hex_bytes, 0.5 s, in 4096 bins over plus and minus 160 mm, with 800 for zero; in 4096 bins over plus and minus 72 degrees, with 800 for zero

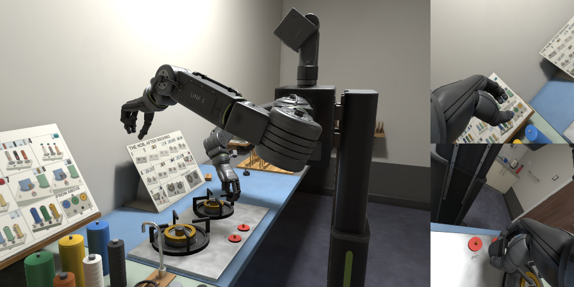R 57 426 1079, 1 100 -2, 45 -2 -89, 29, tips 14 17 104, 20 59 105, 6 59 105, -8 36 47, -18 35 43. L -206 149 827, -28 94 20, 76 35 -55, 22, tips 13 -22 104, 20 -56 105, 5 -56 105, -8 -34 55, -18 -33 50. Base. Camera 555, 0 21 98, 100 0 0

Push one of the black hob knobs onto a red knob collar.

68FB5091C7FA806609D39800800800800800800800800800800800800800800800800800800800800800BBE800800800800800800800800800800800800800800800800800800
